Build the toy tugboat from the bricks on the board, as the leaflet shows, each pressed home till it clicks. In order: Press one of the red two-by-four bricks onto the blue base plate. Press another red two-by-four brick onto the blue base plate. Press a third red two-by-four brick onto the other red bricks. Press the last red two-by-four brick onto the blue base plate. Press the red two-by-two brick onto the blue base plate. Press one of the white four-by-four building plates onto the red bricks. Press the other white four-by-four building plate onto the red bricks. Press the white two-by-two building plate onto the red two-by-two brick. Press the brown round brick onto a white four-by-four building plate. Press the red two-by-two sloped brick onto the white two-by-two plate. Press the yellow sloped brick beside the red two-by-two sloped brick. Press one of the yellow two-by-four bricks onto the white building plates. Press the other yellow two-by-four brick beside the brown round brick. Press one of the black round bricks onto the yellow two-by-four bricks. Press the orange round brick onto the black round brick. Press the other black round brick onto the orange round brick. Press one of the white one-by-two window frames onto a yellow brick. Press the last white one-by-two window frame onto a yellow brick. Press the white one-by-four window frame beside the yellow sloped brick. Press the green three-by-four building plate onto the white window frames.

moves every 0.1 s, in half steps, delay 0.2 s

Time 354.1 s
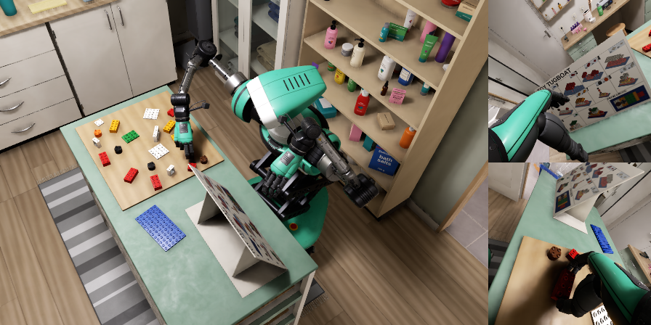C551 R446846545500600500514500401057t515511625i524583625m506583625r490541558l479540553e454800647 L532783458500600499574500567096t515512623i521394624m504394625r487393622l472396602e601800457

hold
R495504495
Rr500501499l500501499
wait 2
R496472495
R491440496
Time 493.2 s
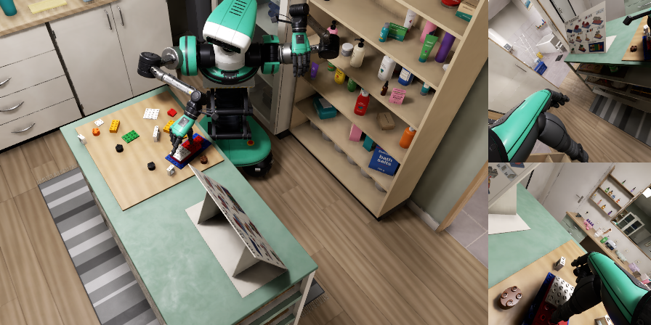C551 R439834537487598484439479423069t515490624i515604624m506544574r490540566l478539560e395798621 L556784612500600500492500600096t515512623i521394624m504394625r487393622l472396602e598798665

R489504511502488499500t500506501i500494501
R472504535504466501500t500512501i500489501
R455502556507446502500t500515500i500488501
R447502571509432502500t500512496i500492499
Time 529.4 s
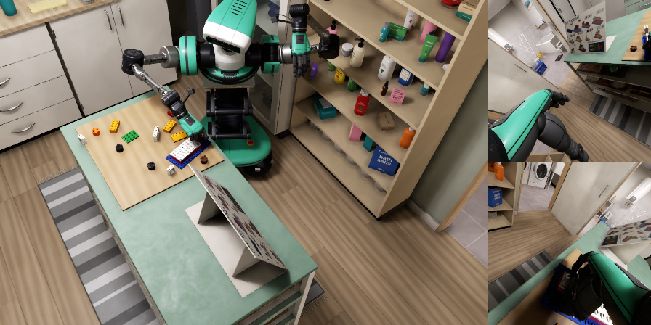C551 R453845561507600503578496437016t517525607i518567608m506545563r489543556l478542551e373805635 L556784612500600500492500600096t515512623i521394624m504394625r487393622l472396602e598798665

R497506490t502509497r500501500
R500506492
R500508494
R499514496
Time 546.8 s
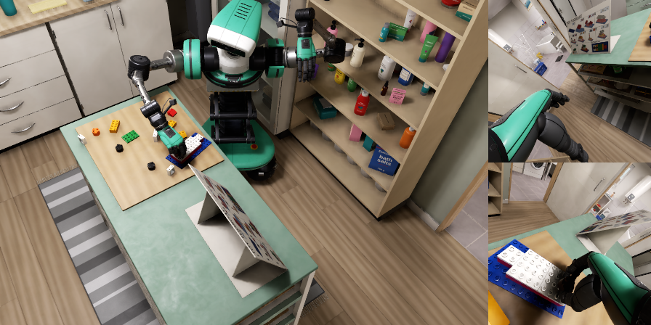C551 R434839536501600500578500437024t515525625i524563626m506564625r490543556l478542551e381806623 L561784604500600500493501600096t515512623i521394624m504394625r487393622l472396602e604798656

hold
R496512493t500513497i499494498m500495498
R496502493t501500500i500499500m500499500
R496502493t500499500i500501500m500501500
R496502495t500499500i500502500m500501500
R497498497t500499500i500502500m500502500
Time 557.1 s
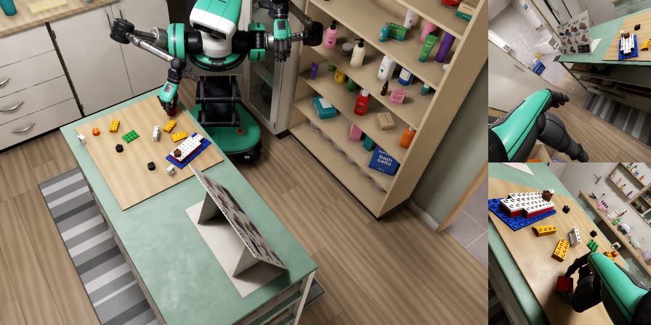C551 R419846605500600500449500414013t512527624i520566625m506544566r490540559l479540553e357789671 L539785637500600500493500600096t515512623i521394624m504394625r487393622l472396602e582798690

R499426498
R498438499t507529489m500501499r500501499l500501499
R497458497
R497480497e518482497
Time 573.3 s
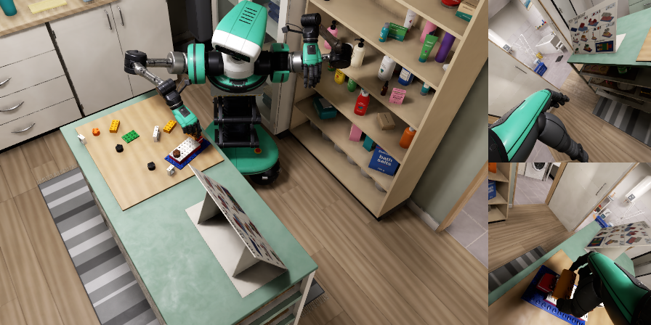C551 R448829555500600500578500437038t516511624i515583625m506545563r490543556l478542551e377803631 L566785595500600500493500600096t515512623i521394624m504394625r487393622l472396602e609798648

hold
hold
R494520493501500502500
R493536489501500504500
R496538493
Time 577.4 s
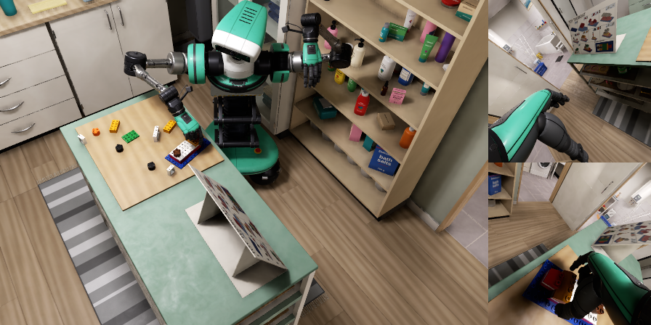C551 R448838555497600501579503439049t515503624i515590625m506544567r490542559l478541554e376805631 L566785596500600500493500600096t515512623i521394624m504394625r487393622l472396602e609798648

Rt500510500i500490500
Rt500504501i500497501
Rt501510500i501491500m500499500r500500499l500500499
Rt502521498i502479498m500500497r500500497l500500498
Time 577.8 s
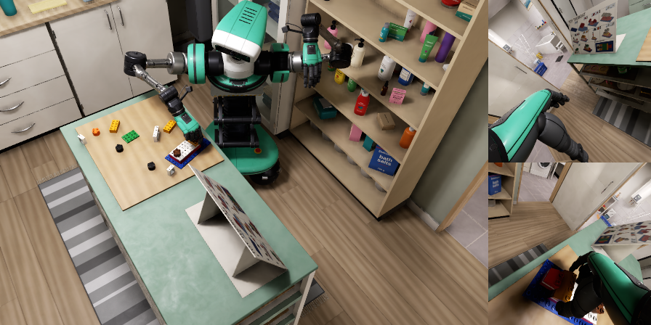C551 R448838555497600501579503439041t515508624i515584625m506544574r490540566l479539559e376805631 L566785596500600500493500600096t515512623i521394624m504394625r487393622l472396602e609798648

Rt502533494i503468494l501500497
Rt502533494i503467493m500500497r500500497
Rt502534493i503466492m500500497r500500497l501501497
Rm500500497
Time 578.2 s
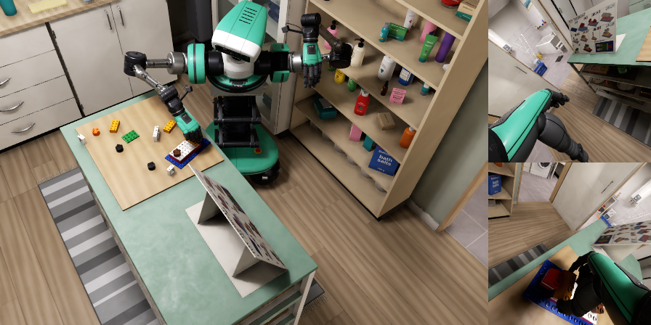C551 R448838555497600501579503439038t515510624i515583625m506544571r490540563l479539557e376805631 L566785596500600500493500600096t515512623i521394624m504394625r487393622l472396602e609798648

Rm500500497r500500497l500500498
Rm500500497r500501497l500500498
hold
Rm500500497r500501497l500501498
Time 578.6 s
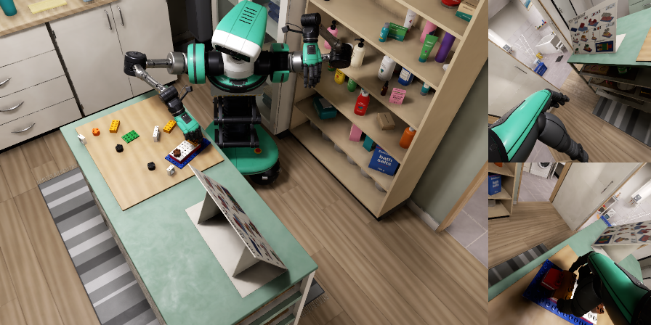C551 R448838555497600501579503439037t515511625i515583625m506544567r490540560l479540554e376805631 L566785596500600500493500600096t515512623i521394624m504394625r487393622l472396602e609798648

hold
hold
R499504496m500501498r500501499l500501499
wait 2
R499514496
R499524496
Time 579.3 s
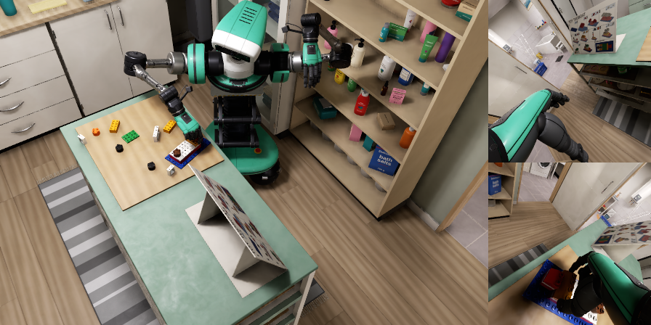C551 R448838555497600501579503439038t515511625i515583625m506545563r490542556l478541551e376805631 L566785596500600500493500600096t515512623i521394624m504394625r487393622l472396602e609798648

R499530496
R498534494
R499534496
hold
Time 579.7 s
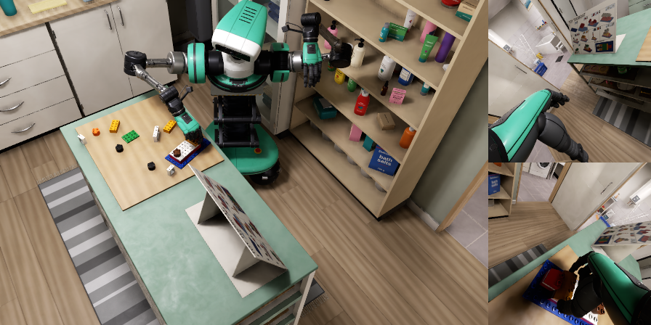C551 R449839555497600499579502438039t514510624i514581625m506545563r490542556l478541551e376805631 L566785596500600499493501600096t515512623i521394624m504394625r487393622l472396602e610798648

R498532499
hold
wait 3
R497516497t502518498i502483498
R497504497t501500500i500499500
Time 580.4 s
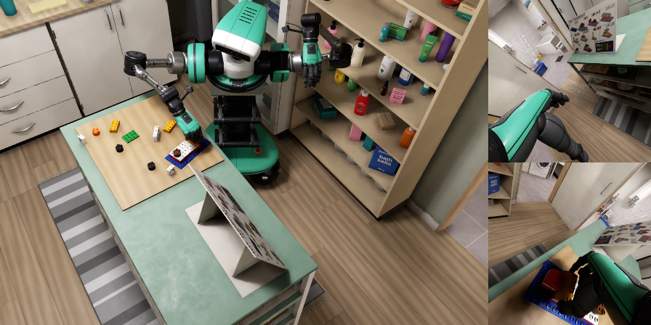C551 R449839555497600499579501438039t513509624i514581625m506545563r490542556l478541551e376805631 L566785596500600500493500600096t515512623i521394624m504394625r487393622l472396602e610798648

R499504498t500499500i500501500
R499504498t500499500i500501500
R498500499t500499500i500502500
R497496497t500498500i500502500
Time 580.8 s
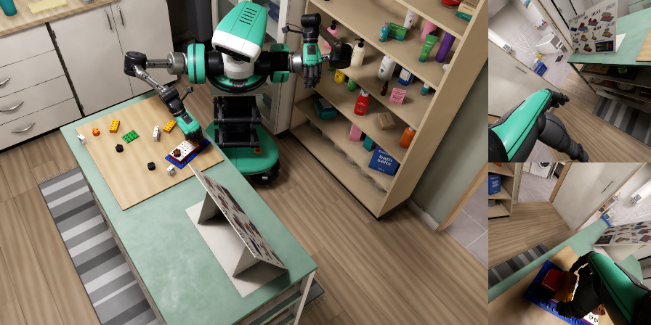C551 R449839555497600501579503439042t513506624i514583625m506545563r490542556l478541551e376805631 L566785595501600500493500600096t515512623i521394624m504394625r487393622l472396602e609798648

R499478496t501494500i501509500m500499504r500499504l500499501
R499462496t501494500i501510500m500499506l501498505
R499460496i501507500m500500506r500497504l500499504e514476492
R499468496m500500506r500499505l500499503
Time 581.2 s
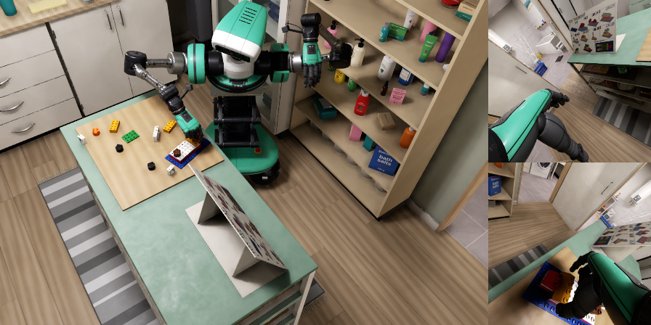C551 R449835555497600501579503439049t514503624i514589625m506544565r490541558l478541552e376804631 L566785595501600500493500600096t515512623i521394624m504394625r487393622l472396602e609798648

R497484497m500500506l500500502
Rr500501503
Rt500501501i500500501r500500502l501500502
Rr500500502
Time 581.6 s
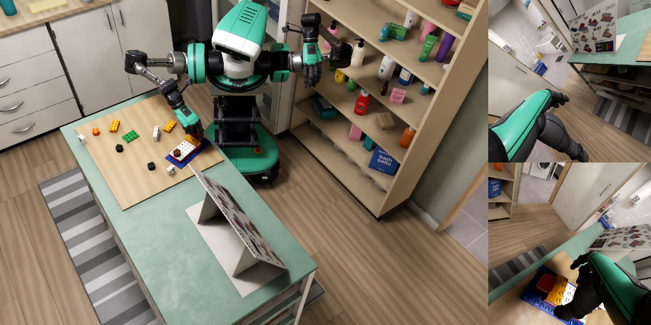C551 R449829555497600501579503439054t514500624i515593625m506544573r490540564l478540556e377802630 L566785596500600500493500600096t515512623i521394624m504394625r487393622l472396602e610798648

Rt501501500l500500502
Rt501499500i501502500m500500504
Rt501495500i504506500m499502521
Rt500490499i506508499m498522542l501499501
Rt500489499i506507500m500555545
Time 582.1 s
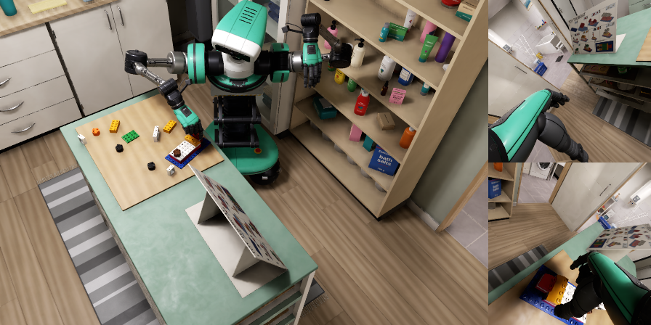C551 R449829555497600501579503439053t515501625i515594626m506544575r490540566l478540559e377802630 L566785596500600500493500600096t515512623i521394624m504394625r487393622l472396602e610798648

Ri505507499m501553529
Rm502536509
Rm501518500
hold
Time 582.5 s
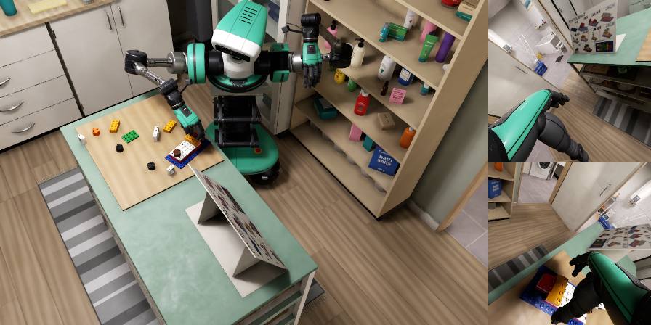C551 R449829555497600501579503439092t515489623i522604625m505589626r490540566l479539560e377802630 L566785596500600500493500600096t515512623i521394624m504394625r487393622l472396602e610798648

hold
hold
B499500496
B497497484
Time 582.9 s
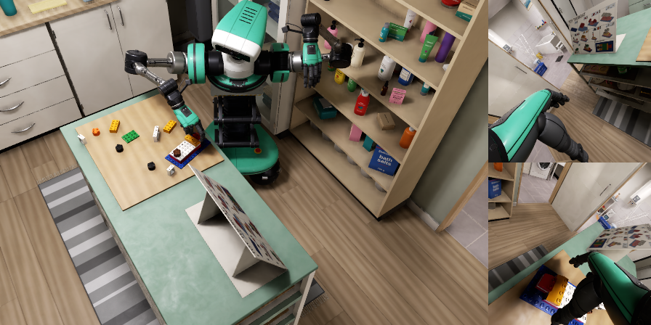C551 R449829555497600501579503439096t515488623i523605625m506606626r490540566l479539560e377802630 L566785596500600500493500600096t515512623i521394624m504394625r487393622l472396602e610798648

B493494466
B490492451
B488491443
B487491442
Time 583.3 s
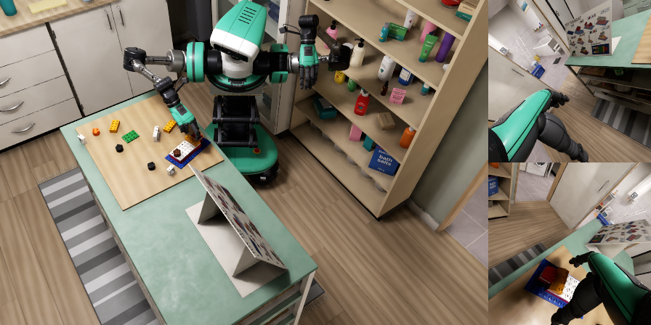C551 R441829559497600501576503435096t515488623i523605625m506607626r490540566l479539560e373802638 L561785593500600500498500600096t515512623i521394624m504394625r487393622l472396602e605798643

B488492448
B492494460
B496497478
hold
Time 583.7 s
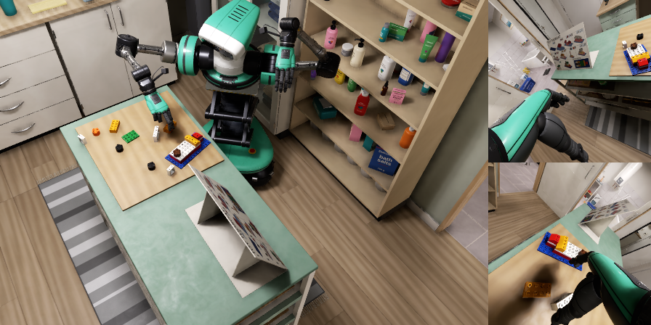C551 R416829573497600501565503424096t515488623i523605625m506607626r490540566l479539560e361802663 L539785588501600500513500599096t515512623i521394624m504394625r487393622l472396602e591798630

hold
hold
hold
hold
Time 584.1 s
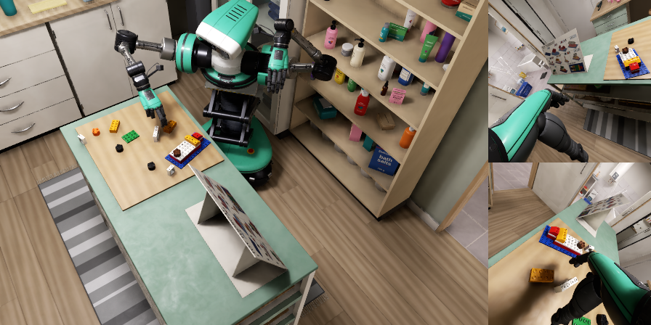C551 R409829578497600502561503421096t515488623i523605625m506607626r490540566l479539560e358802669 L533785587500600500519500598096t515512623i521394624m504394625r487393622l472396602e587798627

hold
hold
R498504499 L498502499
R496504499 L496502499
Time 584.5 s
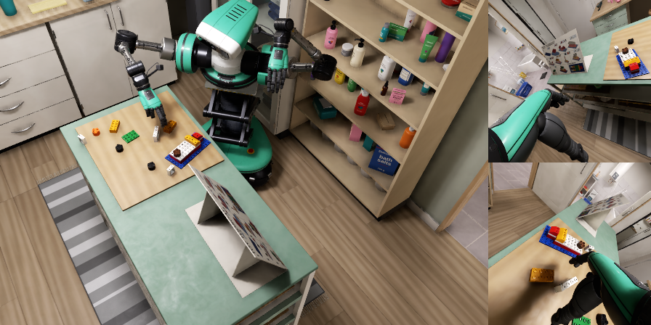C551 R408829579497600501561503421096t515488623i523605625m506607626r490540566l479539560e358802669 L532785587500600500519500598096t515512623i521394624m504394625r487393622l472396602e587798627

hold
R499504498500506500500t500509502i501496501m500496500
R510504499500530500500t500511502i501491501m500491500
R519504501498554499500i500490500m500489499
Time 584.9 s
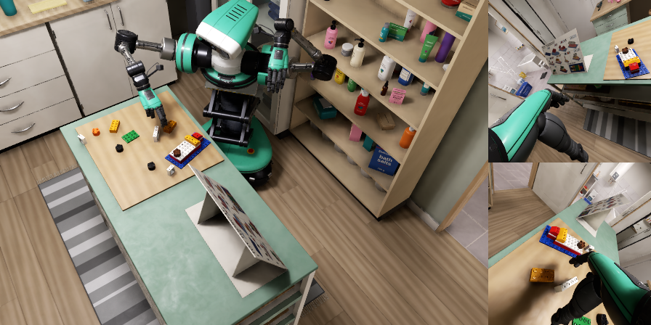C551 R408829579497600501561503421096t515488623i523605625m506607626r490540566l479539560e358802669 L532785588500600500519500598096t515512623i521394624m504394625r487393622l472396602e588798627

R524504504498564499500t500505500m500496500
R524506506498568499500t500502500m500495500
R524506506498568499500t500504500i500500501e530446490
R524506504498568499500t500513501i500495501m500491500r500500498l500501498e540440479
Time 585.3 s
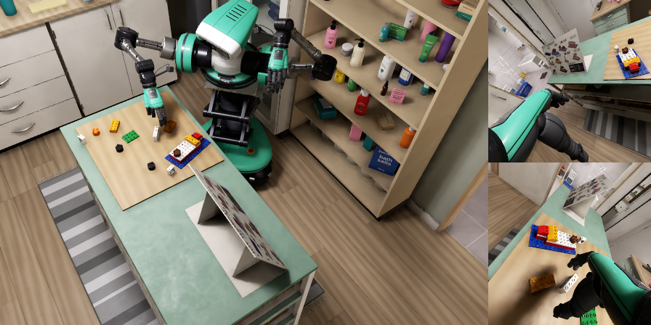C551 R412829580498600501531502405081t515499625i523594625m506597625r490540566l479539560e359799672 L532785588500600500519500598096t515512623i521394624m504394625r487393622l472396602e587798627

R524506504499568498500t500501500i500498500m500499500r499500500l500501500e550430472
R524510504499564498500t500497499i500500499r500500501e556430468
R517522502498546501500t500493499r500500501l500500501e548448470
R508530500500524500500e535466478
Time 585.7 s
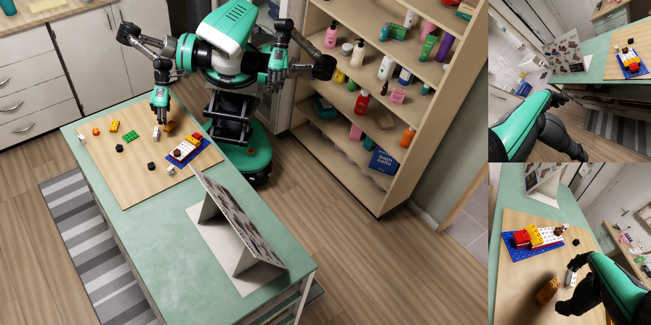C551 R418830581500600501481501402068t515507625i523590626m506590625r490540565l479539558e364790670 L532785587500600500519500598096t515512623i521394624m504394625r487393622l472396602e587798627

R499520498e525476485
R498508499500502500500e520478490
hold
hold
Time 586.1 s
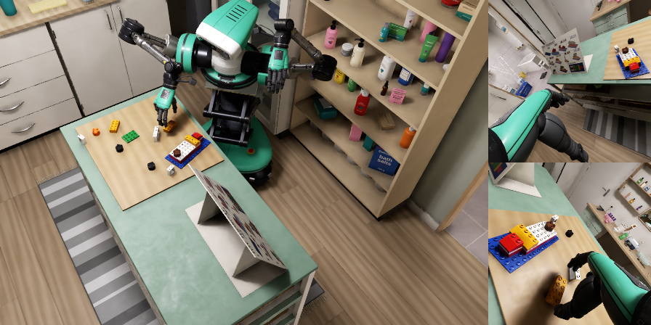C551 R421834581500600500459500409077t515501624i523593625m506593625r490540566l479539559e368786666 L532785587500600500519500598096t515512623i521394624m504394625r487393622l472396602e587798627

hold
hold
hold
hold
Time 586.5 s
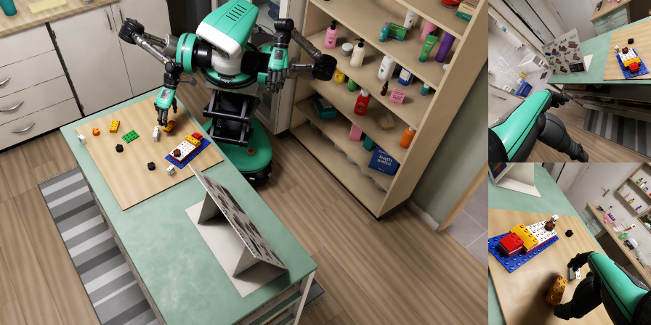C551 R421834582499600500459500409077t515501624i523593625m506593625r490540566l479539559e369786666 L532785587500600500519500598096t515512623i521394624m504394625r487393622l472396602e588798627

hold
hold
R496502499
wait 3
R493522498t500501500i500499500
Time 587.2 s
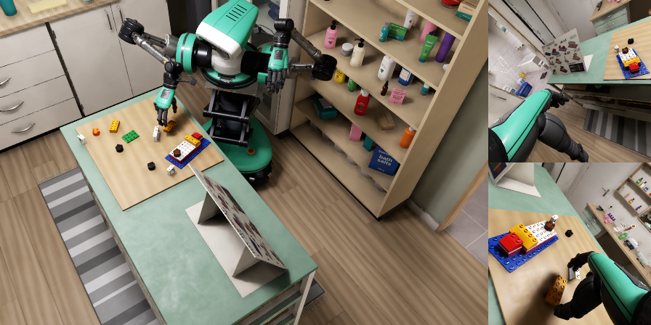C551 R421834582500600500459500409077t515501624i523593625m506593625r490540566l479539559e368786667 L532785588500600500519500598096t515512623i521394624m504394625r487393622l472396602e587798627

R487540499501502498500t500506501i500496501m500498500r500500499
R489544499t500502500i500499500r500501500
R493542498
R495540497
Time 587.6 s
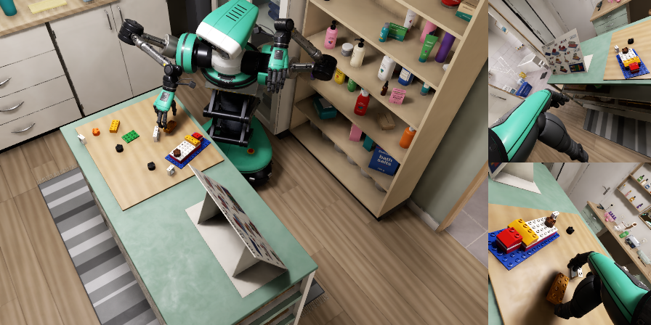C551 R420839582500600500458501409073t515503625i523591626m506592625r490540566l479539559e368787667 L532785587500600500519500598096t515512623i521394624m504394625r487393622l472396602e588798627

R498534499t500499500
R498520499r500499500
hold
hold
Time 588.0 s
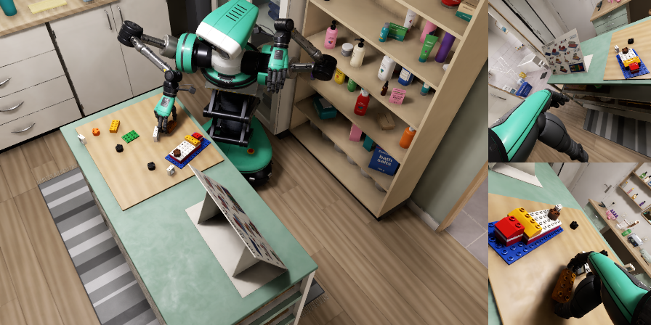C551 R420846582501600501458501409074t515503624i523592625m506591625r490541566l479539559e367789665 L532785587500600500519500598096t515512623i521394624m504394625r487393622l472396602e587798627

Rt500502500i500496500m500497500
Rt500504500i500494500m500495500
Rt500504500i500494500m500495500
Rt500504500i500494500m500495500
Rt500504500i500494500m500495500
Rt500504500i500495500m500495500
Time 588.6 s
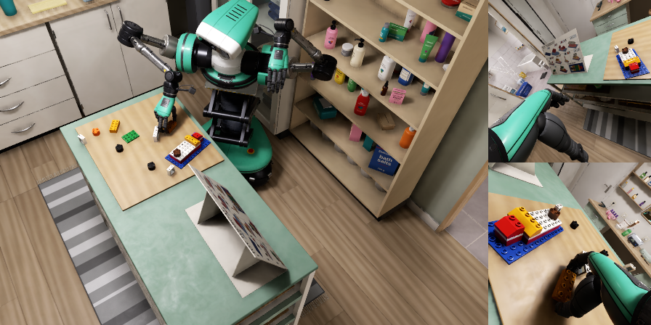C551 R420846582501600500458501409068t515505625i523587625m506588625r490540566l479539559e367789665 L532785587500600500519500598096t515512623i521394624m504394625r487393622l472396602e587798627

Rt500499500i500500501m500495500
Rt500505500i500497500m500498499
Rt501519498i499491499m500493498r500501498l500500498
Rt502533495i499485498m500488497r500500497
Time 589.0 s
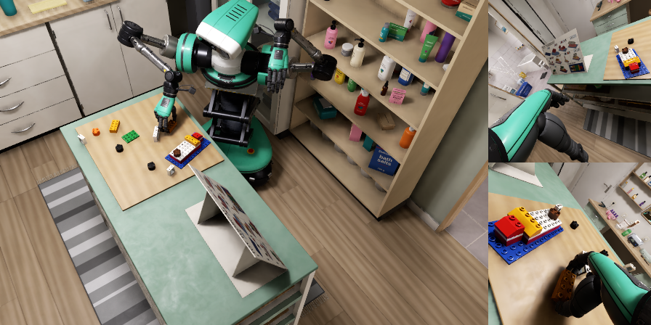C551 R420846582501600500458501409061t515506624i524583625m506583625r490540566l479539559e367789665 L532785587500600500519500598096t515512623i521394624m504394625r487393622l472396602e587798627

Rt502535494i499484498m500485497r500500497l501500497
Rt502535493i499481497m499483496r500500497
Rr500500497l501501498
Rr500500497l500500498
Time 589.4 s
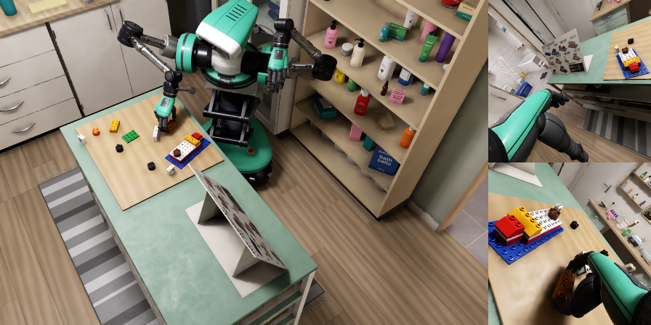C551 R420846582500600500458501409058t515509624i524582625m507582625r490540563l479539557e367789665 L532785587500600500519500598096t515512623i521394624m504394625r487393622l472396602e587798627

Rr500500497l500500498
hold
Rr500501497l500501498
R496500499
R498478499
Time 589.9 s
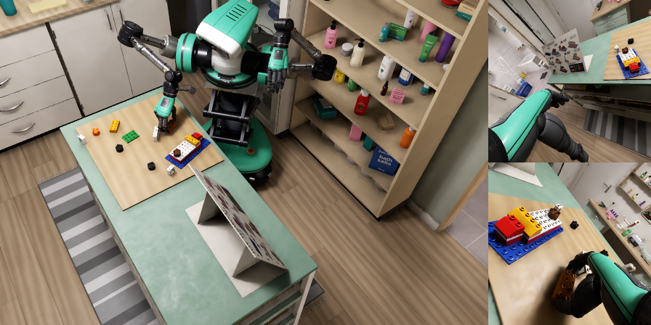C551 R420846582501600500458501409057t515509624i524582625m506582625r490540559l479540554e367789665 L532785587500600500519500598096t515512623i521394624m504394625r487393622l472396602e587798627

R497454497r499501499l500501498
R498432499
R498424499
R498436499r500501499e525470499
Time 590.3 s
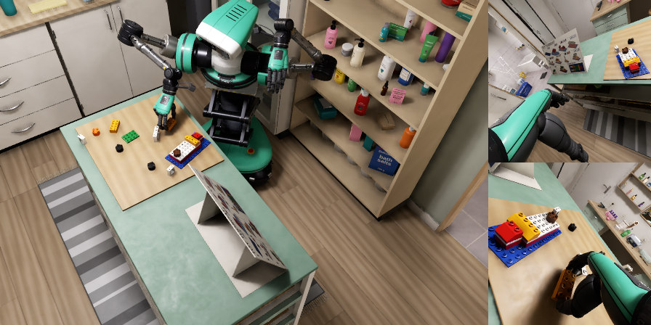C551 R419841582501600500458500409057t515509624i524582625m506582625r490541557l478541552e367788667 L532785587500600500519500598096t515512623i521394624m504394625r487393622l472396602e587798627

R498456499e523474494
R497480497
hold
R498504499
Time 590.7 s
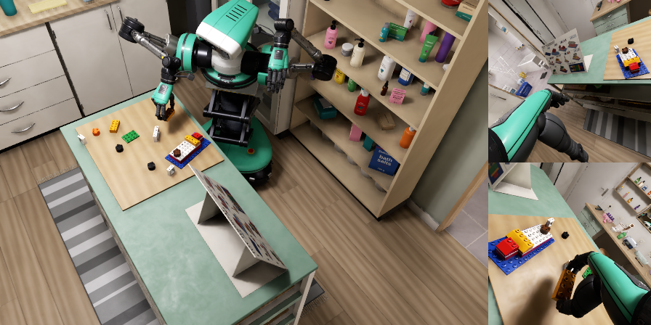C551 R419827582500600500458501409057t515509624i524582625m506582625r490542556l478542551e369785668 L532785588500600500519500598096t515512623i521394624m504394625r487393622l472396602e587798627

hold
B500500501
B504503510
B510509527
B517515543
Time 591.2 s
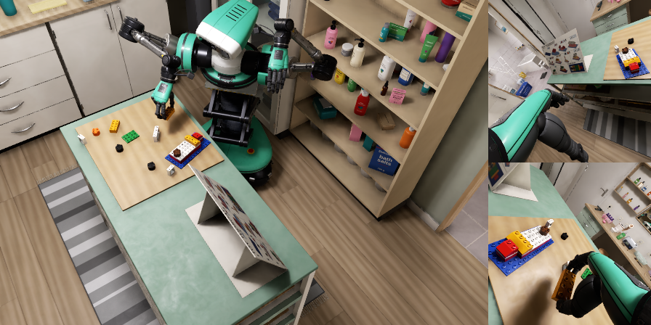C551 R420826582500600500458501409057t515509624i524582625m506582625r490542556l478542551e369785668 L532785587500600500519500598096t515512623i521394624m504394625r487393622l472396602e588798627

B521519554
B522520559
B520519556
B517515546
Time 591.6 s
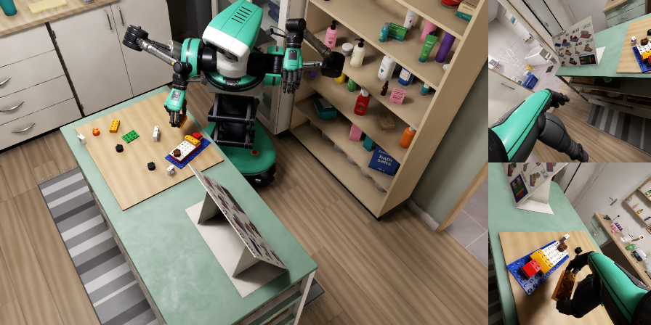C551 R439826568501600500469501405057t515509624i524582625m506582625r490542556l478542551e378785647 L550785586501600500507500600096t515512623i521394624m504394625r487393622l472396602e601798632

B511510530
hold
hold
hold
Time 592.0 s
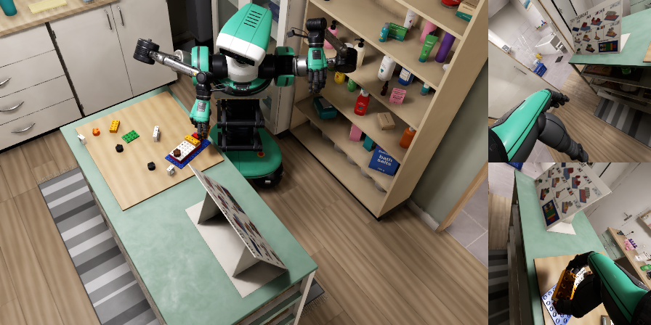C551 R464826555500600501483501402057t515509624i524582625m506582625r490542556l478542551e393784625 L572785588500600500494500600096t515512623i521394624m504394625r487393622l472396602e615798641

hold
hold
R479504491500474500500 L499502496
R459502486500446500500
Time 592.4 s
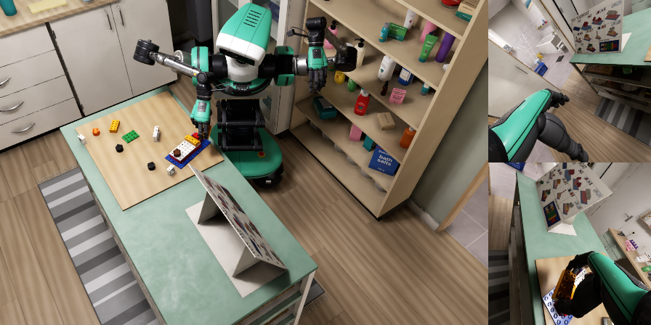C551 R464826555500600500483500401057t515509624i524582625m506582625r490542556l478542551e393784625 L571785589501600500493500600096t515512623i521394624m504394625r487393622l472396602e615798641

R448502483501434498500
R450504483501434498500
R452504482500434500500
R453502482500432500500
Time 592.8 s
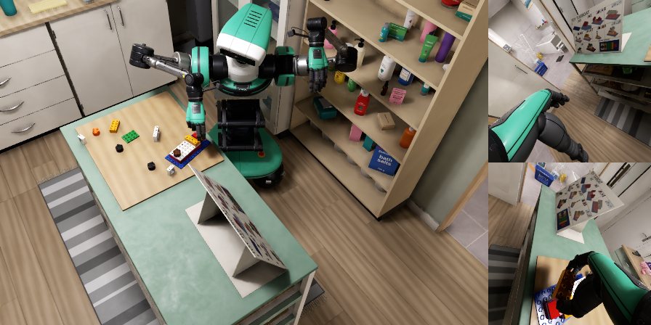C551 R457826553500600501515501401057t515509624i524582625m506582625r490542556l478542551e385794628 L571785589500600500493500600096t515512623i521394624m504394625r487393622l472396602e615798641

R453504482500432500500
R456506483500434500500 L497502497
R465516487500452500500
R478526489500472500500
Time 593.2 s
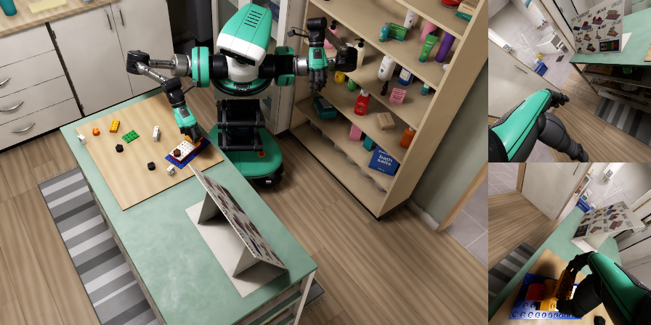C551 R447826550500600501560501420057t515509624i524582625m506582625r490542556l478542551e379803630 L572785589500600500493500600096t515512623i521394624m504394625r487393622l472396602e615798641

R490520492500488500500
hold
R497504497
hold
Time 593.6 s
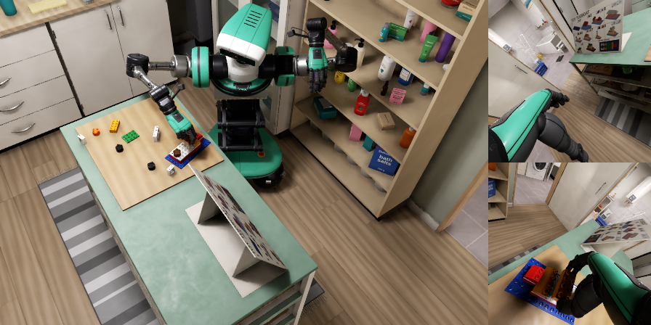C551 R442830548500600501578500437057t515509624i524582625m506582625r490542556l478542551e379806629 L572785589500600500493500600096t515512623i521394624m504394625r487393622l472396602e615798641

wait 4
R501502496
hold
hold
hold
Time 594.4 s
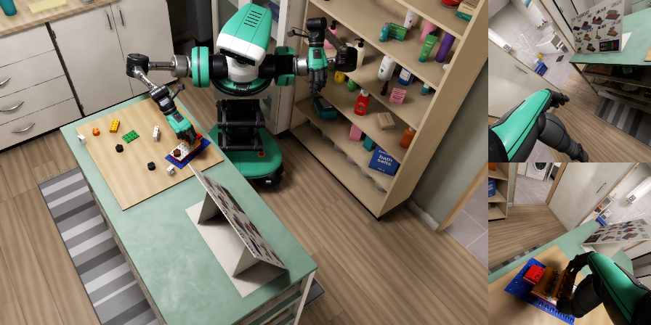C551 R442830548500600501578500437057t515509624i524582625m506582625r490542556l478542551e379806629 L572785589500600500493500600096t515512623i521394624m504394625r487393622l472396602e615798641

R501520498
R504536499502498499500
R504538499t503535493i498481497m501483497r500501499
R502530499
R499524498
